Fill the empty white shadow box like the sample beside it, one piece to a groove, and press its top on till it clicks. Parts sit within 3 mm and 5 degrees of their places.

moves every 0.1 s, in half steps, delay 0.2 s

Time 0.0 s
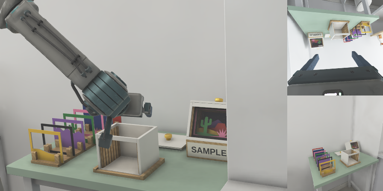C514 R481571506509541591401490514110e410496479

hold
B505500503
B516500510
B532501521
R503502507 B546501530
B554502535
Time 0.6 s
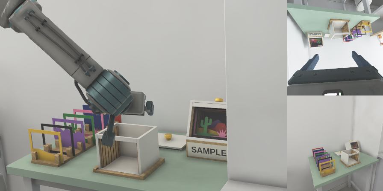C514 R484571513507541591401490511110e414496486

B557502535
B554502534
B547501528
B534501521
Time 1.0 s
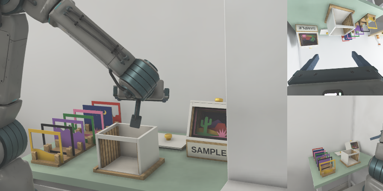C514 R493571541498541591400490502110e423496503

B519500511
hold
R499498494
hold
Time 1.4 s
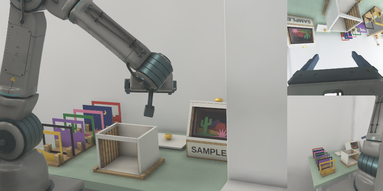C514 R497571558493541591401490497110e431496519

hold
hold
hold
R491504519495498495460
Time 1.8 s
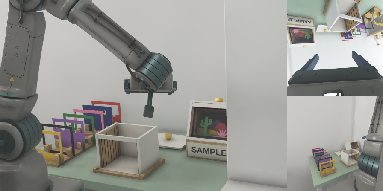C514 R496571557493541591401490497110e431496518

R482508544490494488460
R468510568483490481460
R462512583479490479480
R458514591475488476500
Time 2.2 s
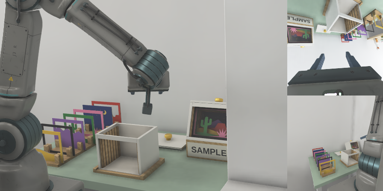C514 R493573565493548587400498493052e425494522

R458514591475486476500
R458514591475484478500
R458514591477484478500
R458514591477484478500
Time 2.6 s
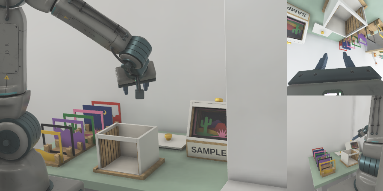C514 R484576585494564576402512482050e413493526

R458514591477482480500
R459514589476482482500
R461512589476480482500
R458512591476480482500
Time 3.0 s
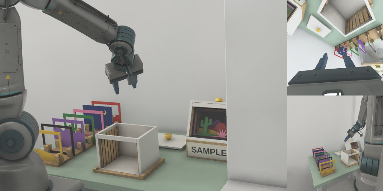C514 R476579602495576564408521468050e410493528

R458512591476480484500
R458512591476478486500
R459512589476478486500
R459514589476478486500
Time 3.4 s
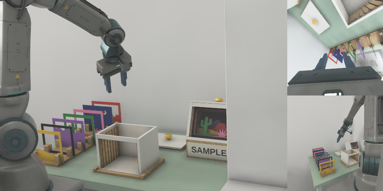C514 R467582622496587548417524450050e415493532

R459512589475478488500
R459512589475476490500e561532580
R461514589475476490500
R461518587475476492500
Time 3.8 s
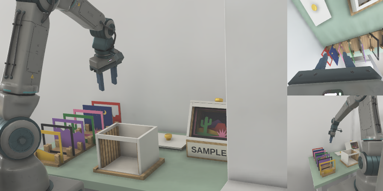C514 R458584641498595530429520432050e428497544

R459520587475476492500
R459524587477476495500
R462532583476476497500
R467544576482482497500
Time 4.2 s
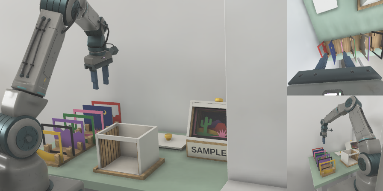C514 R449588660499599511444509418050e437507565

R470550564492490499500
R480546540498496500500
R493536519
R499520506
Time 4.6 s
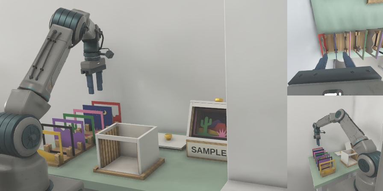C514 R442599676500600499454499411050e438525589

hold
hold
hold
R500500500
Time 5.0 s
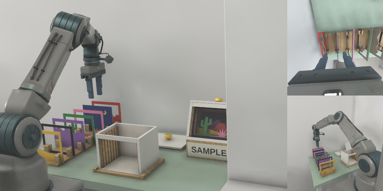C514 R441601677500600500454500411050e438526590

hold
R501506496
R501520490498500500500e508502497
R500534488498502500476e512506498
R499544490e510506501
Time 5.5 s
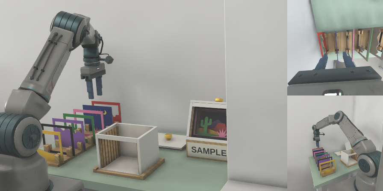C514 R442603676500600500454500411050e438526590

R501542494500500500477
R501532496
R500520498
hold
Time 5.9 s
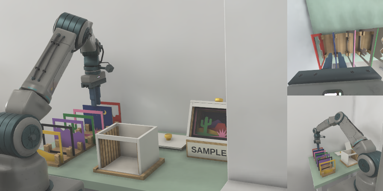C514 R441611674500600499453499412018e440527590

hold
R500500500500500500482
hold
hold
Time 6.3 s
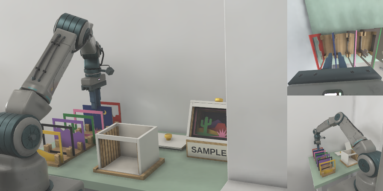C514 R441613674500600499453499412002e440528591

hold
R502476500
R502450500
R505420495
R510406485
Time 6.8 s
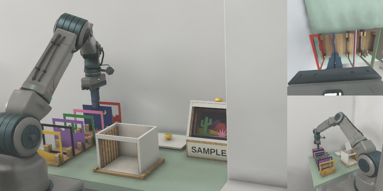C514 R442611674500600499453499412002e440527590

R525404465
R538414449
R544426436e511456437
R547436428500500502500
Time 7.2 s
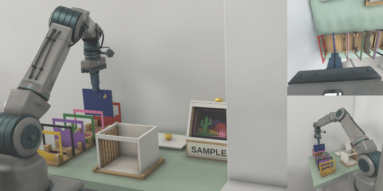C514 R445590669500600499453499412002e438518581

R548452418
R545468410502500502500
R544482405502500502500
R545488401
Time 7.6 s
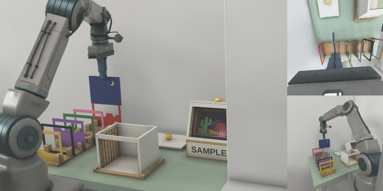C514 R454579655499600500453499412002e439510569

R545494401500500502500
R543498401502500502500
R541500401
R541502399500500502500
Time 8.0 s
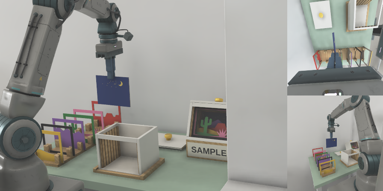C514 R465576632497600501453500412002e434500549

R541502401499500504500
R541502401
R540502405500500502500
R537502414
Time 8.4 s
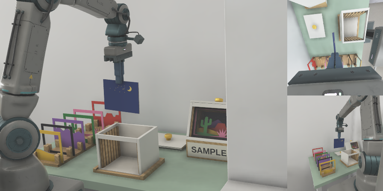C514 R474577610495600503453500412002e426496538

R528502435500500500500
R518500456
R509500477
hold
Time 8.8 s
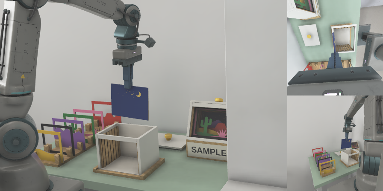C514 R480577595494600503453500412002e423494534

hold
hold
R499514504500500502500
R501528506499500504500
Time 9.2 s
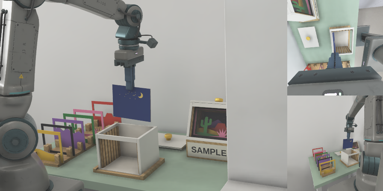C514 R481577592495600503453500412002e422494533

R503528505
R504518499
R505510497
R507508495
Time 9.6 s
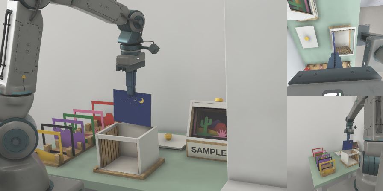C514 R482582593493600503453499412002e425495534

R505510497
R502510498
R500508500500500498500
R498508502
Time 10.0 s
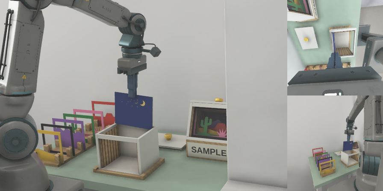C514 R482584592493600503453499412002e426495535

hold
hold
hold
R498502502499500496500
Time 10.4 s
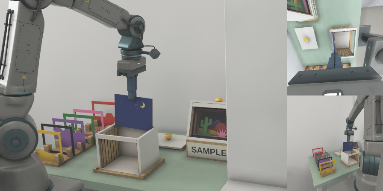C514 R482585592494600503453500412002e426495535

R495508503497500493500
R493514503497500493500
R495522503497500495500
R496540501497500495500
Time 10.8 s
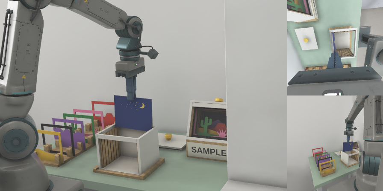C514 R481587593497600501453500412002e425495535

R496560501e525506506
R498576502500500498500e537510507
R500582500
R498574500
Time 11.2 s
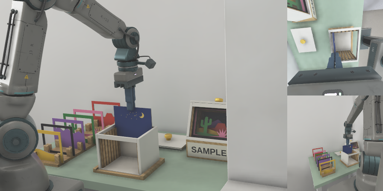C514 R481599593500600499453499412002e430496536

R498558500
R498536500
R500520500
R500510500
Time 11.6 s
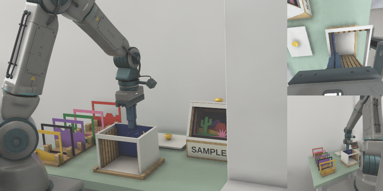C514 R480612593500600500453500412002e437499539

R500502500500500500510
R498502500500500500506
R498502500
hold
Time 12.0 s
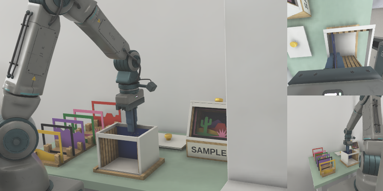C514 R480613593500600500453500412011e438499540

hold
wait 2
R500474498
R496450501
R469442518
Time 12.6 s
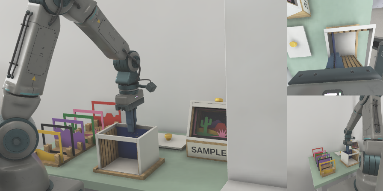C514 R480613593500600500453499412005e437499540

R442448538500500500529
R420468553
R409490557
R405504559
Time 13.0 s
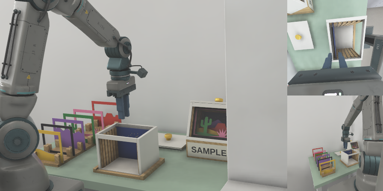C514 R469601600500600500453500412034e427496538

R407506559
R405504559
R405504559e504506525
R405504559
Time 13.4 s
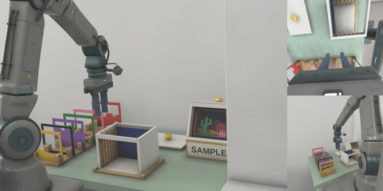C514 R451602611500600499453499412034e424496541

R408504559
R411504556
R416504552
R436504539
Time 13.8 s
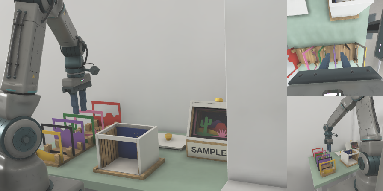C514 R429603625500600499453499412034e425498550

R458502526500500502500
R482500512
R495500503
R500500500
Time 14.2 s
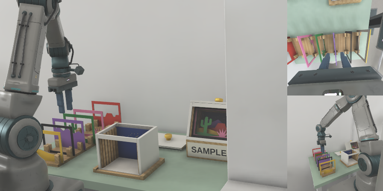C514 R419603631500600499453499412034e425500556

hold
R502502500
R502510498
R502522498502500500491
R502534498
R500540498500500500486
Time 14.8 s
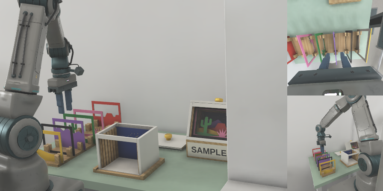C514 R419604631500600499453499412034e425500556

R500534500
R500522500
R500510498
hold
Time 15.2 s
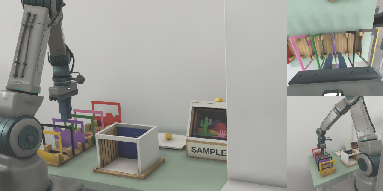C514 R419611631500600499453499412018e427502560

hold
R500498500500500500482
hold
hold
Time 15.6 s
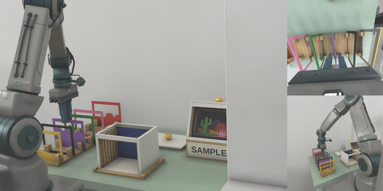C514 R419613630500600499453499412018e427502560

hold
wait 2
R500476500
R502446500
R509418495e484480455
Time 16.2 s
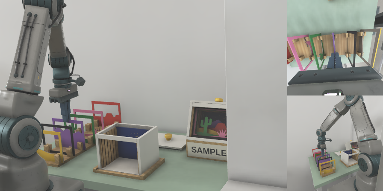C514 R419613631500600499453499412002e427502560

R520404487
R540406474
R556416460
R572434450500500502500
